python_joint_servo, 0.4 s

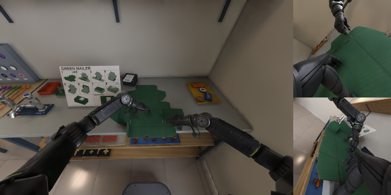R joints 24 57 -47 107 82 -40 -36, 448 -172 13, 9 17 -98, 46 87 19, 33, tips 13 8 92, 12 71 92, 5 36 63, -8 34 55, -18 33 50. L joints 49 23 -59 74 78 -61 -46, 542 31 12, 2 -3 -100, -17 99 -3, 81, tips 13 12 102, 18 -89 104, 3 -90 104, -10 -90 102, -23 -87 86. Torso joints 781. Base. Head 0 45. Camera 129 0 594, 71 0 -70, 0 -100 0
right.servo_j([0.419, 0.992, -0.823, 1.871, 1.431, -0.705, -0.636])
right.gripper.move(0.033)
right.move_thumb(0.013, 0.008, 0.092)
right.move_index(0.012, 0.071, 0.092)
right.move_middle(0.005, 0.036, 0.063)
right.move_ring(-0.008, 0.034, 0.055)
right.move_little(-0.018, 0.033, 0.050)
left.servo_j([0.861, 0.400, -1.031, 1.299, 1.358, -1.063, -0.811])
left.gripper.move(0.081)
left.move_thumb(0.013, 0.012, 0.102)
left.move_index(0.018, -0.089, 0.104)
left.move_middle(0.003, -0.090, 0.104)
left.move_ring(-0.010, -0.090, 0.102)
left.move_little(-0.023, -0.087, 0.086)
torso.move(0.781)
base.move(0.000, 0.000, 0.000)
head.move(-0.005, 0.783)

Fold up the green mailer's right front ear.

right.servo_j([0.417, 0.973, -0.829, 1.841, 1.435, -0.700, -0.660])
right.move_index(0.013, 0.070, 0.092)
right.move_ring(-0.008, 0.034, 0.056)
left.servo_j([0.849, 0.387, -1.032, 1.263, 1.367, -1.049, -0.841])
left.gripper.move(0.074)
left.move_thumb(0.012, 0.006, 0.103)
left.move_middle(0.002, -0.094, 0.105)
left.move_little(-0.024, -0.088, 0.086)
torso.move(0.780)
